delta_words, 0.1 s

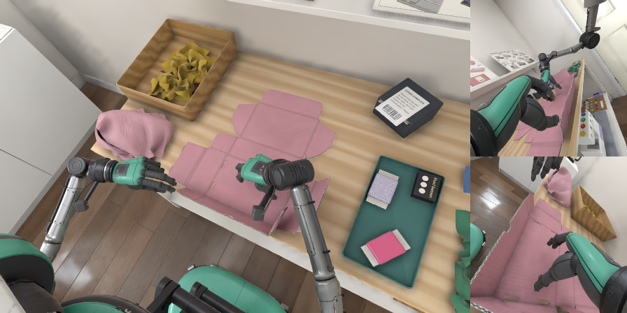R -79 721 271, 0 100 0, -80 0 60, 88, tips 15 -4 125, 24 98 126, 6 99 125, -10 40 66, -21 39 59. L -320 666 264, 66 74 -9, -74 67 11, 46, tips 15 -16 125, 23 -77 125, 6 -78 125, -10 -40 66, -21 -39 59. Base. Camera 776, -17 88 45, 98 19 0

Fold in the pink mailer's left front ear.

R down 21 tipaway 0 close 5t500500500i500496500m500495500r500500500l500500500 L right 0 tipaway 0 close 1t500500500i500500500m500500500r499500500l500500500 B500500500
